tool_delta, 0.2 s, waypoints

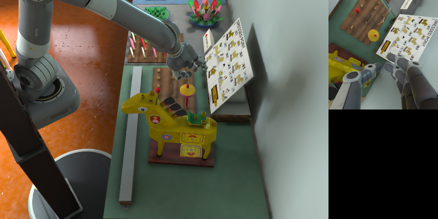R 99 876 911, 38 87 32, 74 -50 46, 8, tips 0 -16 176, 30 18 181, 0 15 178, -30 37 188. Base. Camera 1266, -1 78 63, 100 1 0

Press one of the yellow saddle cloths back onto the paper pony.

R451487483498505485499t500501500i500497498m500499500r500495499 B500500500
